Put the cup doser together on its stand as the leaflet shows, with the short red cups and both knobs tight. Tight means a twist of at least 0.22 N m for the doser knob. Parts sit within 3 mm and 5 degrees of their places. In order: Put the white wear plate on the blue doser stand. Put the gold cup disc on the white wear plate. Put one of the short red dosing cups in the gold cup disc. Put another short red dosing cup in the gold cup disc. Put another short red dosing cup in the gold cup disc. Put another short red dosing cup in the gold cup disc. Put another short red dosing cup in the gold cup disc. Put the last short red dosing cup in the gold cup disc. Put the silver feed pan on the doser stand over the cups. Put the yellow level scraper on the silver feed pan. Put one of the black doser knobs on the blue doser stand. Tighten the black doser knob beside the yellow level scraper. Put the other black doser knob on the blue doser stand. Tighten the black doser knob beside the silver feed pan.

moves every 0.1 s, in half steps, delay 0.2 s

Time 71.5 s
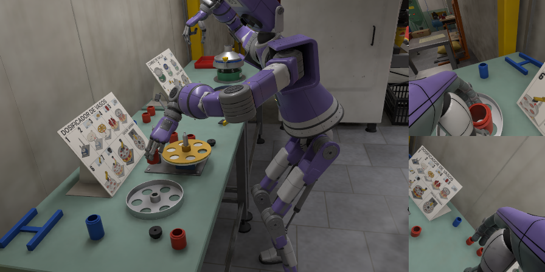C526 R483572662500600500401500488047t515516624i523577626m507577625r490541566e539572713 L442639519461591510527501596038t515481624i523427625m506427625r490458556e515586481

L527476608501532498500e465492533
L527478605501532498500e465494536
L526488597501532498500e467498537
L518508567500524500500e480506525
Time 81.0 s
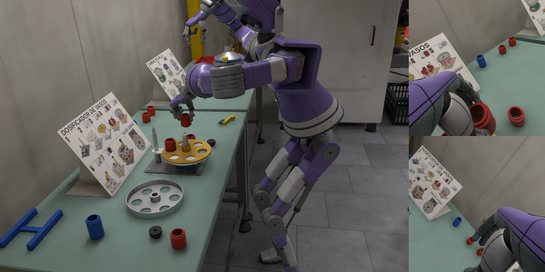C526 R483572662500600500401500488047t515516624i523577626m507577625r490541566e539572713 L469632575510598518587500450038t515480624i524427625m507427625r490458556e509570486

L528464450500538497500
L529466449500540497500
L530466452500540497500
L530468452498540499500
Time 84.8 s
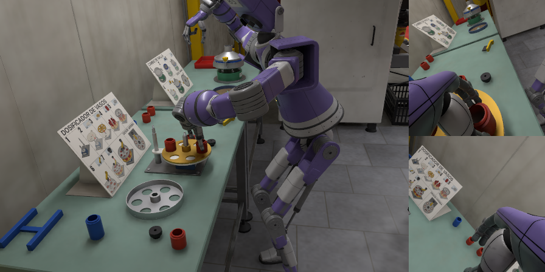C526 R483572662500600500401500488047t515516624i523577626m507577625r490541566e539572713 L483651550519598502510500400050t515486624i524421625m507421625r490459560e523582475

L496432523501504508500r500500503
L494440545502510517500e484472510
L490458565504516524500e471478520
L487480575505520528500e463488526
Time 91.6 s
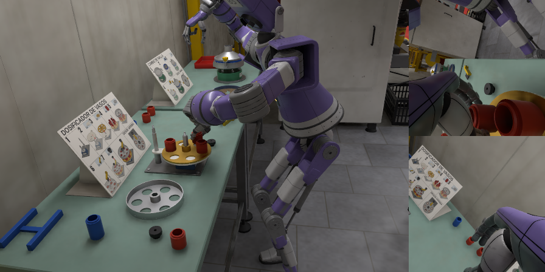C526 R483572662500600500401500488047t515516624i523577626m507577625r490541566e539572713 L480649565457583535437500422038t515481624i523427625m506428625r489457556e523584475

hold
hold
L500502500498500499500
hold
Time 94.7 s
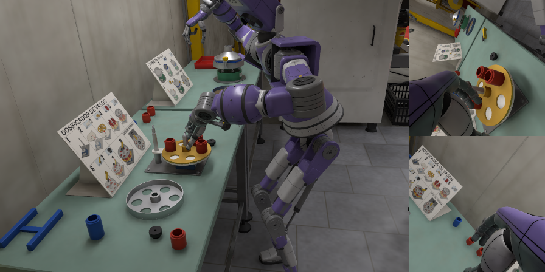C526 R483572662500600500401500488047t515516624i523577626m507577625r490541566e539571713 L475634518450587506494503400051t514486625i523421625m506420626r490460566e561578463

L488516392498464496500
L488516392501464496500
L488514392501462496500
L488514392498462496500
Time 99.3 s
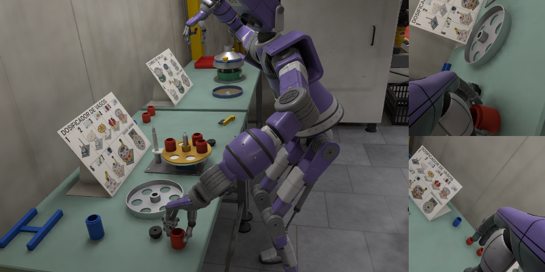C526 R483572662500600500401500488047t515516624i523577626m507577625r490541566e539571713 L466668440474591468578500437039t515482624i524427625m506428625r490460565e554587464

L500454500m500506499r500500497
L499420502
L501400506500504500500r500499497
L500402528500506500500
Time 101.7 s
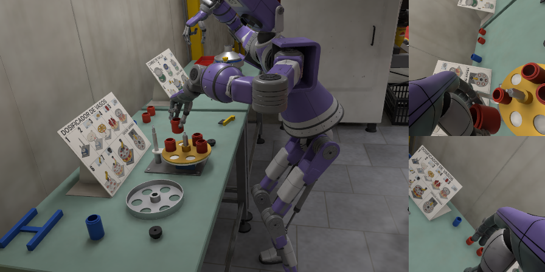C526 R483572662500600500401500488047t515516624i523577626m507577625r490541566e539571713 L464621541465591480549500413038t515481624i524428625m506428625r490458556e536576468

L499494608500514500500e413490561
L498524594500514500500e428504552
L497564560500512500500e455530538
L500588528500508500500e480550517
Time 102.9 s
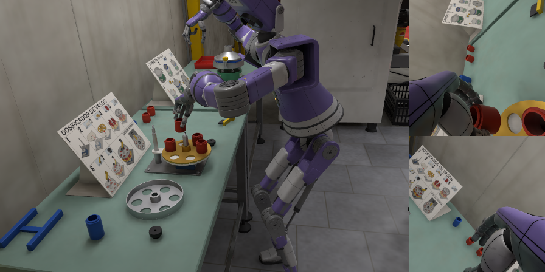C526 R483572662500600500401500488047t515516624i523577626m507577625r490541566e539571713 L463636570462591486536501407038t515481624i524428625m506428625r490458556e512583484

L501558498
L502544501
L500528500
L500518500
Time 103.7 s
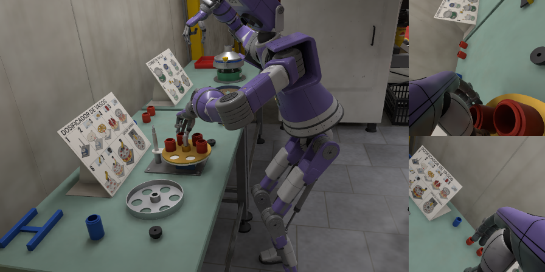C526 R483572662500600500401500488047t515516624i523577626m507577625r490541566e539571713 L464651570463592487536501407038t515481624i524428625m506429625r490458556e513593484

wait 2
Lt501491499i500505499m500504499r500499500
L500500500t500497500i500502500m500501500
Lt500501500i500499500m500499500r500501500
L500498500t500501500i500498500r500501500
Lt500502500i500498500m500498500
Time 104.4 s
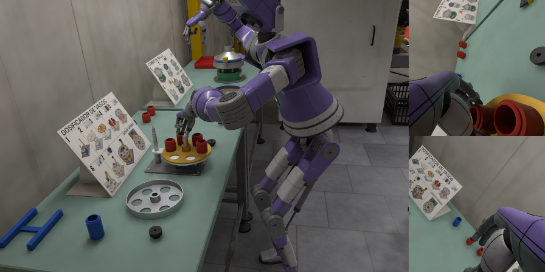C526 R483572662500600500401500488047t515516624i523577626m507577625r490541566e539571713 L464651570463592486536500407040t515483625i524427626m506428626r490458556e513593485

Lt500502500i500497500m500497500
Lt500505500i500494500m500493500r500500502
Lt500503500r500501505
Lt500501500r501502506
R497502500t500497500i500503500m500503500 L498494499r500501506
R481516505497506500500t500495500i500506500m500506500 L500468500r500500505
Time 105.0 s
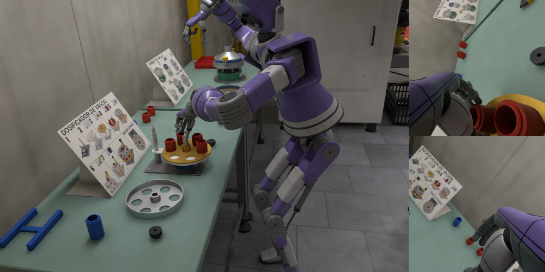C526 R483572662500600500401500488047t515516624i523577626m507577625r490541566e539571713 L464651570463592486536500407051t515487625i524421625m506421626r490459558e513592485

R460532511497514500500 L500438500e495460496
R440550516496522502500 L500412500r500500502e495440493
R425560518495528503500 L500396497500502497500
R415568521495530503500 L504388493502504494500
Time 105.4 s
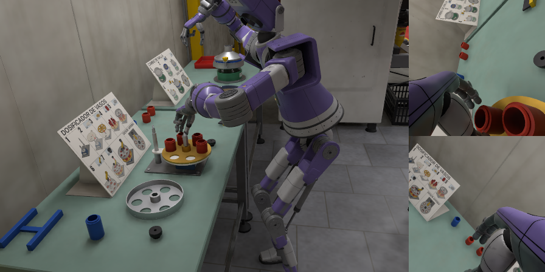C526 R479575663500600499400500493055t515512624i523582626m507582625r490541566e540572713 L464645570463592486536500407051t515486625i524420625m506420626r490459565e513589484

R412570521495532503500 L507390482502506491500
R414570520493532505500 L520416454502506488500
R414568520493532505500 L533442423503506487500
R414570520496532505500 L543466401503506487500
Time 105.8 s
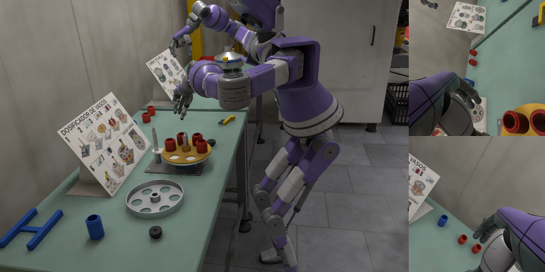C526 R462588667498600496401499514057t515511624i523583626m507583625r490541566e537573713 L464623568466593488533500406051t515486625i524420625m506420626r490460566e514575481

R414568520496532505500 L547484393503508487500
R411570520493532505500 L547496393503508487500e608502451
R412570521493532505500 L545498395503506487500
R411572520493532505500e438502475 L546498390502506488500
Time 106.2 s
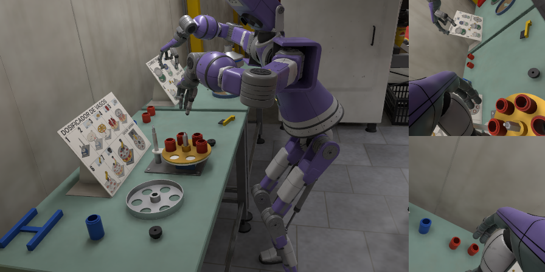C526 R444603671495600492407498536057t515511624i523583626m507583625r490541566e529573711 L473614550473596491529499404051t515486625i524420625m506420626r490460566e532573470

R414570520496532505500e439504470 L546500390502506488500
R412568521496532505500e436508465 L546500390503508487500
R417572519495532506500e432512460 L545500392501508486500
R423580517493532505500 L546502390501506486500
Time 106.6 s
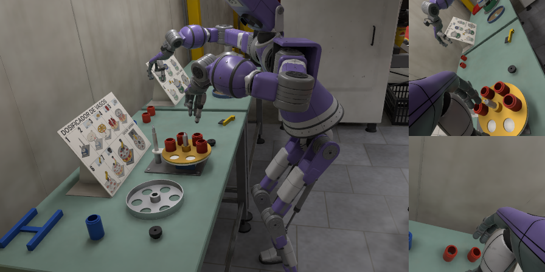C526 R426617676491599489417499556057t515511624i523583626m507583625r490541566e517574706 L483613528480598495524500403051t515486625i524420625m506420626r490460566e554574463

R433586515495530503500 L546500390501506486500
R453596510496526505500 L549498390502506488500
R475602505497522503500 L548500392500506487500
R490588502497516503500 L548500392500506487500
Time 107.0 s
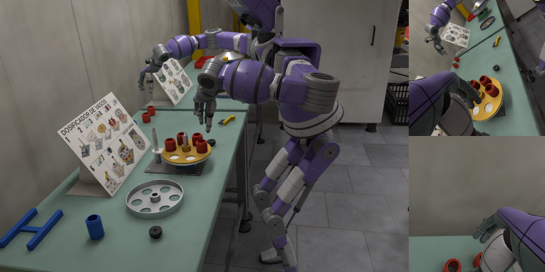C526 R411633679487598488431500573057t515511624i523583626m507583625r490541566e504578697 L492613506488599498519500402051t515486625i524420625m506420626r490460566e568576462

R497562500497512503500 L544500396501506486500
R500532500 L536500416502506488500
L528500435499504492500
L517502464
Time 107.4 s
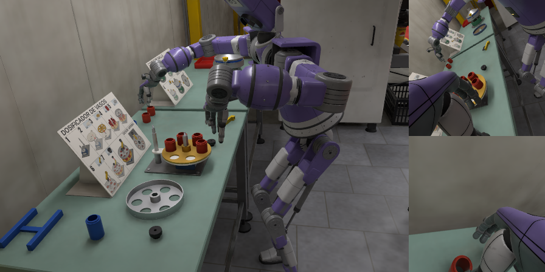C526 R407651680484598487441501580057t515511624i523583626m507583625r490541566e499584692 L502612485496600500514501401051t515486625i524420625m506420626r490460566e575576463

L507504485498500496500
L501502496
hold
hold
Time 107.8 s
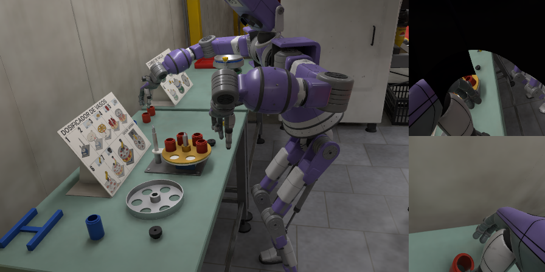C526 R407653680483598487441500581057t515511624i523583626m507583625r490541566e498585692 L506612476499600500513501401051t515486625i524420625m506420626r490460566e576576463

hold
R498520499
R497542497
R495554496
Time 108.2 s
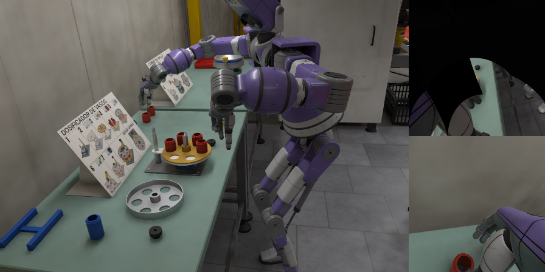C526 R407653680483598487441500581057t515511624i523583626m507583625r490541566e498585692 L506612476500600500513500401051t515486625i524420625m506420626r490460566e576576463

R495552496
R495550496
R497542497502500501500
R498524499
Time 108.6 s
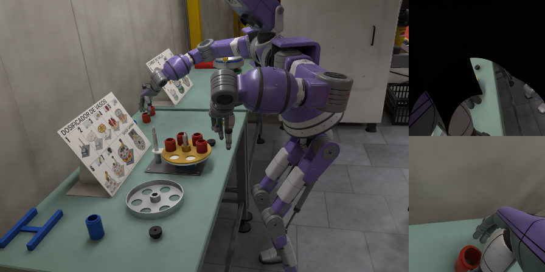C526 R406664679483598487441501581057t515511624i523583626m507583625r490541566e496589689 L506612476500600500513500401051t515486625i524420625m506420626r490460566e575576463

hold
hold
hold
Rt500506500i500496499m500495500
hold
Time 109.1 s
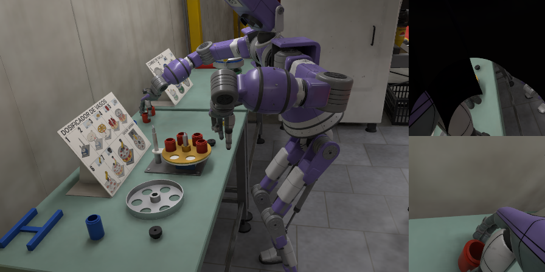C526 R406668679483598488441500581057t515511624i523583626m507583625r490541566e495592687 L506612476500600500513500401051t515486625i524420625m506420626r490460566e575576463

Rt500506500i500495500m500495500
Rt500504500i500495500m500495500
Rt500504500m500495500
Ri500496500m500496500
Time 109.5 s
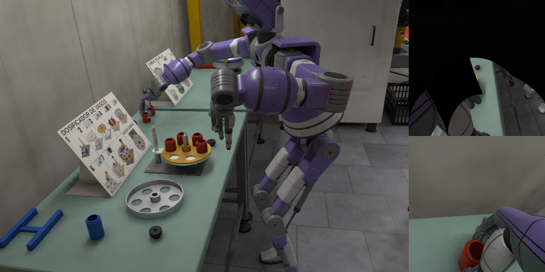C526 R406668679483598488441500581047t515517624i523578625m507578625r490541566e495592687 L506612476500600500513500401051t515486625i524420625m506420626r490460566e575576463

Rt500499500i500496500m500496500
Rm500501500
Rt500502500i500501500m499500500
Rt500508499i500501500m500498499r500500499
Rt501512498i500497499m500495499r500500497
Rt501512498i500494499m500494499
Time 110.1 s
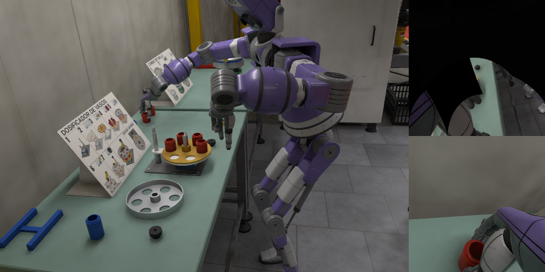C526 R406668679483598488441500581042t515518625i524574625m506575625r490541566e495592687 L506612476500600500513500401051t515486625i524420625m506420626r490460566e576576463

R500484500t501510498r500500497
R501454498t500510498i499494499m500493498r500500497
R506432484500498500500
R517428454500492500500r500500497
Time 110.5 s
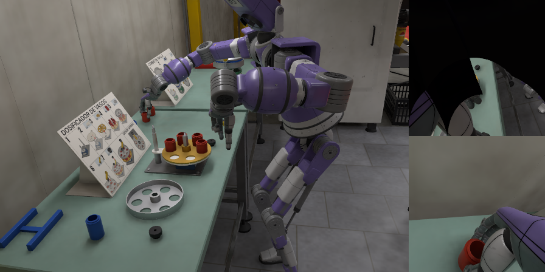C526 R406666679483598488441500581039t515520624i524573625m506574625r490541562e496592687 L506612476500600500513500401051t515486625i524420625m506420626r490460566e576576463

R527440426500486500500
R532456407500482500500r500501497e503476505
R536466400498480499500e497482497
R536470397500478497500e492484494
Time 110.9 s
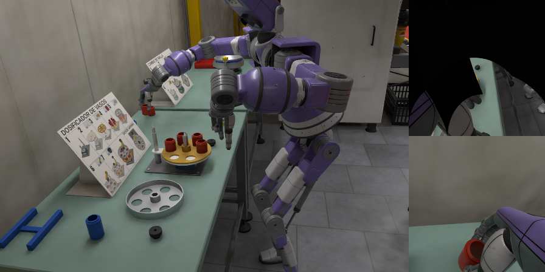C526 R409653671483598487437499578039t515520624i524573625m506573625r490541559e498586691 L506612476500600500513500401051t515486625i524420625m506420626r490460566e575576463

R537472398500478497500m500495499r500501498
R537470398500480500500
R537468396500480500500
R537470396498478499500
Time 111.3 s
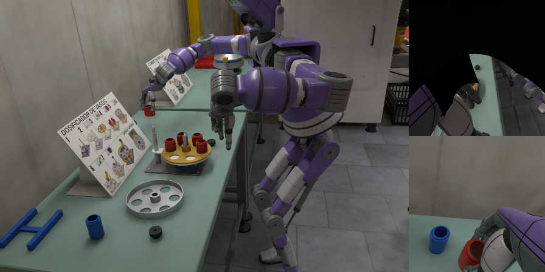C526 R417646648486598485425499566039t515520624i524573625m506573625r490542556e497583690 L506612476500600500513500401051t515486625i524420625m506420626r490460566e575576463

R537472398498478499500
R537470398498478499500
R537470398500480500500e469484459
R537468396500480500500
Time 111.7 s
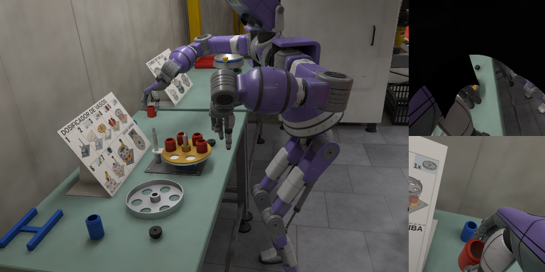C526 R425640626488598483416499554039t515520624i524573625m506574625r490542556e492582685 L506612476500600500513500401051t515486625i524420625m506420626r490460566e576576463

R537470398501480498500t502511499m500494499r500501500
R537470398500478497500
R537470398498480499500
R537470398500480500500
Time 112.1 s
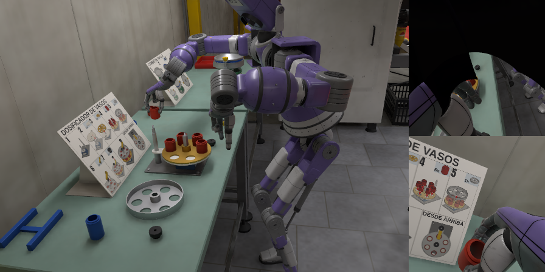C526 R433633605491598482409499542039t515520624i524573625m506573625r490543556e486579676 L506612476500600500513500401051t515486625i524420625m506420626r490460566e576576463

R537470398500480500500
R536470400500480500500
R537470398498478499500
R536470400498478499500e483478426
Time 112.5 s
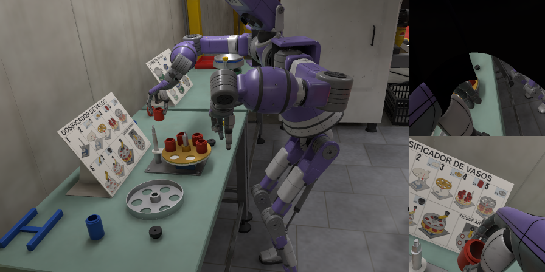C526 R441627584494598481404500528039t516520625i524573625m506573625r490543556e479576663 L506612476500600500513500401051t515486625i524420625m506420626r490460566e576576463

R537468398500480500500t500511498
R537470398500480500500
R536478400499478502500 L500500500
R536494400497476500500
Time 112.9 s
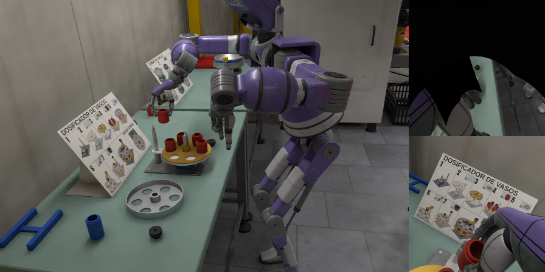C526 R449621562497598480401500513039t516520625i524573625m506573625r490543556e476572647 L506612476500600500513500401051t515486625i524420625m506420626r490460566e575576463

R530526416500476500500
R519566448500480500500
R508584478500484500500
R502576494497490500500
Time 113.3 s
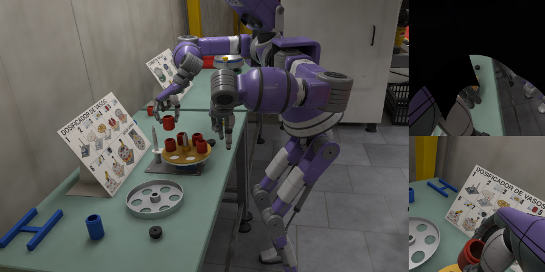C526 R455623543501598480400500497039t516520625i524573625m506573625r490543556e475572631 L506612476500600500513500401051t515486625i524420625m506420626r490460566e576576463

R500548500497494500500
R500524500
hold
R499500502
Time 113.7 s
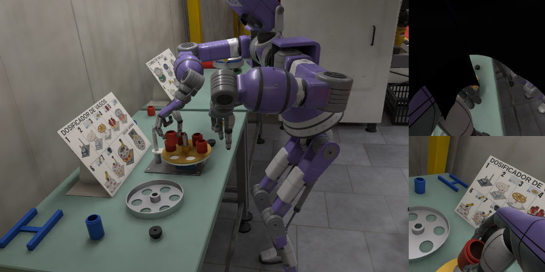C526 R456636542502598479400500490039t516520625i524573625m506573625r490543556e475580630 L506612476500600500513500401051t515486625i524420625m506420626r490460566e576576463

hold
R502510501503500500500t499511498i500495500m500494498
R503530500507500501500
R503548500509500502500
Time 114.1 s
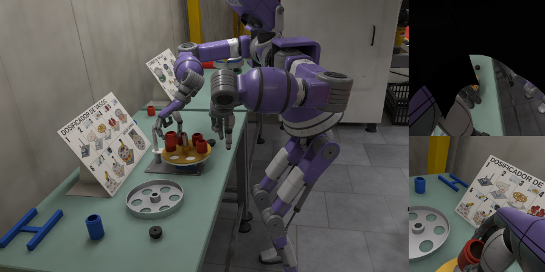C526 R456636542502598479400500490039t516520625i524573625m506573625r490543556e475581630 L506612476500600500513500401051t515486625i524420625m506420626r490460566e576576463

R501558498
R500550500
R500536500
R502522501
